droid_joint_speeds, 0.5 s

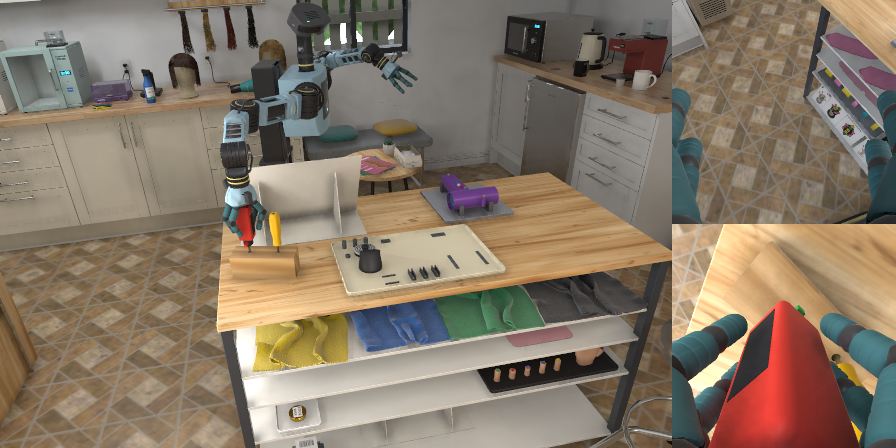R joints 82 133 -94 57 -81 86 60, -51 -756 153, -1 1 -100, 72 69 0, 44, tips 19 -30 131, 19 30 131, -19 30 131, -19 -30 131. L joints 84 99 -66 139 -100 53 -60, 462 276 316, 75 -25 -61, -32 -95 0, 112, tips 19 66 131, 19 -66 131, -19 -66 131, -19 66 131. Torso joints 686. Base. Camera 344 -1969 793, -10 88 -46, 99 8 -6

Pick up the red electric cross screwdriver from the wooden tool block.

[0.03, 0.00, 0.01, 0.00, -0.03, 0.02, 0.00, 0.69, 0.000, 0.008, 0.000, 0.000, -0.009, -0.001, 0.000, -0.009, -0.001, 0.000, 0.010, 0.000, 0.00, 0.00, 0.00, 0.00, 0.00, 0.00, 0.00, 0.00, 0.000, 0.000, 0.000, 0.000, 0.000, 0.000, 0.000, 0.000, 0.000, 0.000, 0.000, 0.000, -0.001, 0.000, 0.000, 0.000]
